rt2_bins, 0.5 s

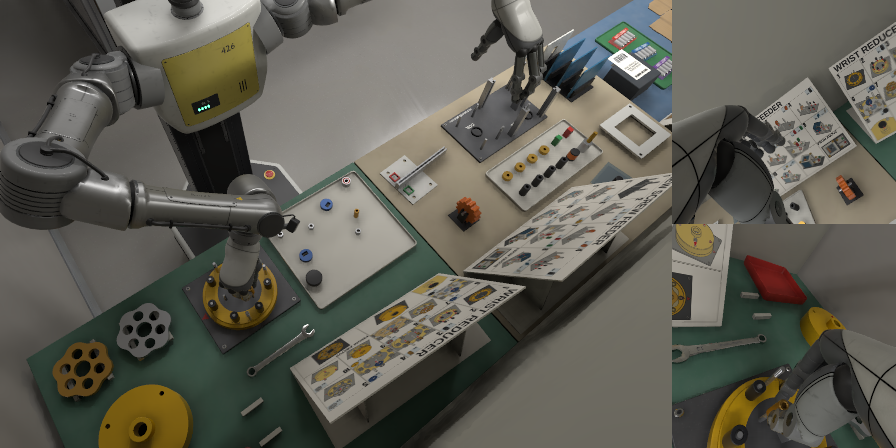R 563 -200 84, 0 0 -100, 57 -82 0, 1, tips 16 38 134, 17 61 135, 7 48 68, -11 47 60. L 591 382 405, 0 0 -100, -100 0 0, 104, tips 9 10 133, 25 -112 135, 7 -113 135, -11 -113 131. Base. Camera 915 -279 1025, -35 31 -88, 60 80 4

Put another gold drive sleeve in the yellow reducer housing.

0 128 128 118 128 128 128 255 128 128 128 128 128 128 128 128 128 128 128 128 128 128 128 128 128 128 0 128 128 128 128 128 128 128 128 128 128 128 128 128 128 128
